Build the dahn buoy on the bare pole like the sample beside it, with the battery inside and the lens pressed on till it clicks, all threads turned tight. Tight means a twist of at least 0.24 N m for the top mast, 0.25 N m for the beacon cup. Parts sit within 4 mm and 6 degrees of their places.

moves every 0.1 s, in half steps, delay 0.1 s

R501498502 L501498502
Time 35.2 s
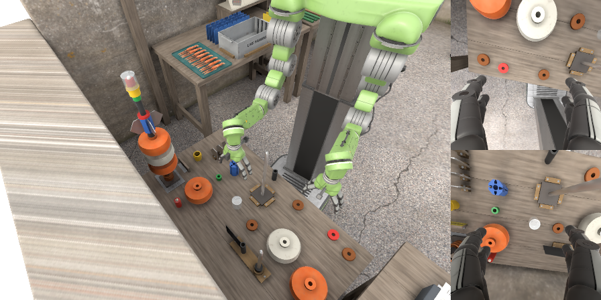C550 R496742424500600500576500435126t518426647i518574647m482574647r482426647e537694488 L584742381500600500424500565126t518574647i518426647m482426647r482574647e625695445

R501504502 L501504502
R501514502e500516500 L501516502e500516500
R501530502e500532500 L501530502e499532498
R501542502e500542500 L501542502e500542500
R501552502e500546500 L500550500e500546500
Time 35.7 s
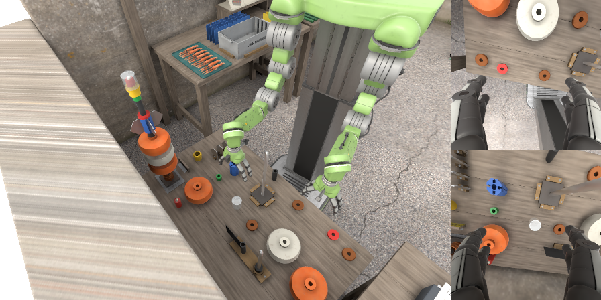C550 R496747424500600500576500435126t518426647i518574647m482574647r482426647e537698488 L584747381500600500424500565126t518574647i518426647m482426647r482574647e625699445

R503550501e500548500 L503550501e500546500
R503544501e500546500 L503544501e500546500
R501542502e500544500 L501542502e500546500
R501542502e500544500 L501542502e499544498
R501542502e499544498 L501542502e500544500
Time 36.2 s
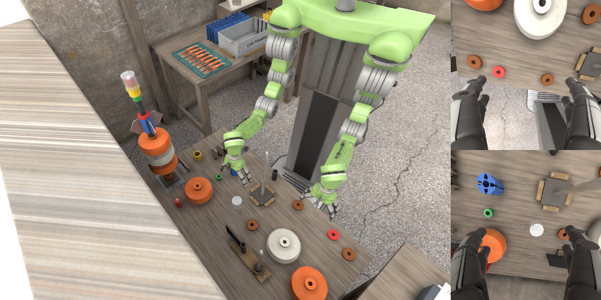C550 R496761424500600500576500435126t518426647i518574647m482574647r482426647e537712488 L584761381500600500424500565126t518574647i518426647m482426647r482574647e625714445

R500544500e499544498 L501544502e500544500
R500538500e499542498 L500538500e499542498
R501526502e499536498 L501526502e499536498
L501510502
hold
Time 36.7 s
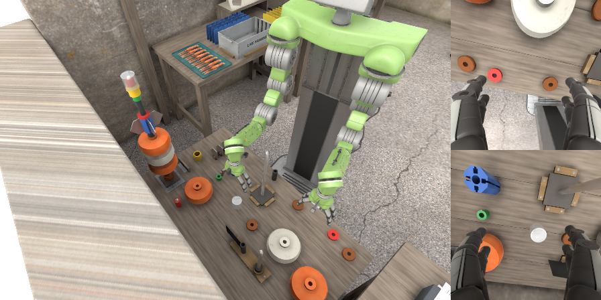C550 R496770424500600500576500435126t518426647i518574647m482574647r482426647e536722488 L584769381500600500424500565126t518574647i518426647m482426647r482574647e625723445

hold
R501502502
hold
R497500499t500502500i500498500m500498500r500502500
R473504484t500508500i500492500m500492500r500508500
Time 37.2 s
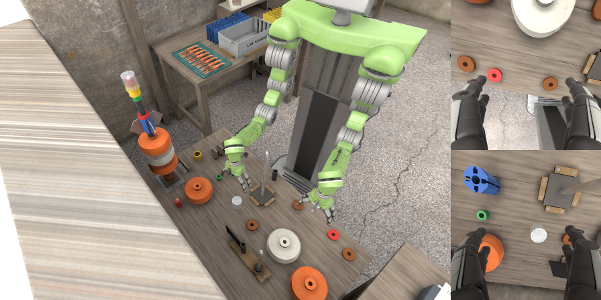C550 R496770424500600500576500435126t518427647i518573647m482573647r482427647e536722488 L584769381500600500424500565126t518574647i518426647m482426647r482574647e625723445

R443510468499502503500t500512500i500488500m500488500r500512500
R417514454494512513500t500511500i500489500m500489500r500511500
R402516447490522525500t500508499i500489499m500489499r500510499
R393516452484528532500t500506500i500489500m500489500r500511500
R389516464481530535500t500505500i500489500m500489500r500511500
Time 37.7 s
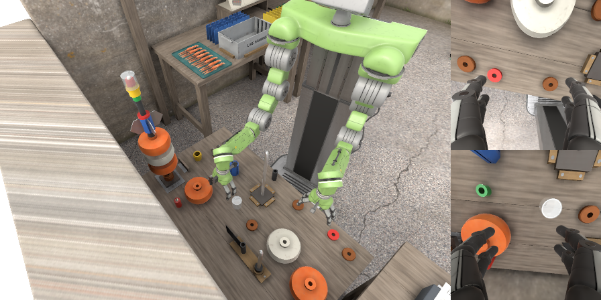C550 R473774412486599496566506425097t518442647i518555647m482555647r482444647e527721478 L584769381500600500424500565126t518574647i518426647m482426647r482574647e625723445

R384518479479530535500t500506500i500488500m500488500r500512500
R381518489476530534500t500507500i500489500m500489500r500511500
R380518497474530533500t500508500i500489500m500489500r500511500
R380518504474528533500t500509500i500488500m500488500r500512500
R379522508476524528500t500509500i500489500m500489500r500511500
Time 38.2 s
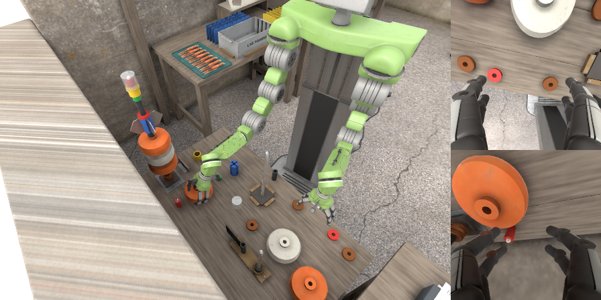C550 R440779409455588485541505409069t518453647i518538647m482538647r482461647e520722476 L584769381500600500424500565126t518574647i518426647m482426647r482574647e625723445

R382522509479518523500t500509500i500495500m500495500r500505500
R401526509487510516500t500509500i500496500m500496500r500504500
R424528509t500503500i500494499m500494499r500506499
R458518507497502503500t500517496i500472491m500472491r500528491
Rt500504500i500500499m500500499r500501500
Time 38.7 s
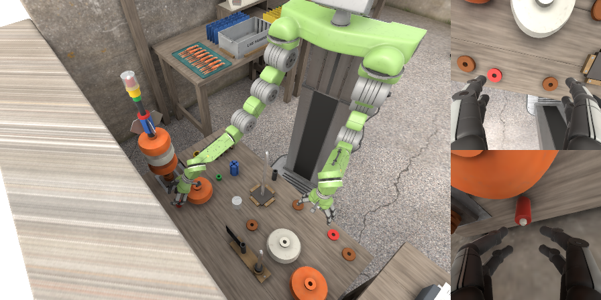C550 R416786411445581481532500405041t518467646i518524645m482524645r482476645e507715472 L584769381500600500424500565126t518574647i518426647m482426647r482574647e625723445

R501500502t500502501i500507502m500507502r500493502
Ri500514504m500514504
hold
hold
hold
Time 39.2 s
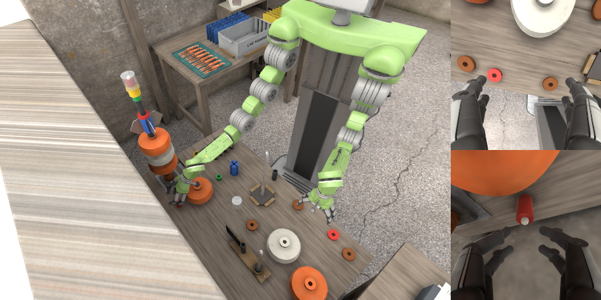C550 R416786411444581481532500405046t518469647i518530647m482530647r482470647e507715472 L584769381500600500424500565126t518574647i518426647m482426647r482574647e625723445

hold
R503496503
hold
hold
hold
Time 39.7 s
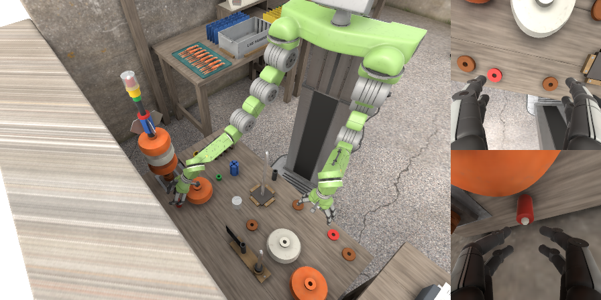C550 R417786411444581481532500405046t518469647i518531647m482531647r482469647e507716473 L584769381500600500424500565126t518574647i518426647m482426647r482574647e625723445

R503518501500498500500t500506500i500495500m500495500r500506500
R503536503t500512500i500489500m500489500r500511500
R503536503t500513500i500488500m500488500r500513500
R503524501t500504499i500495499m500495499r500505499
R503514501t500508496i500488496m500489496r500511496
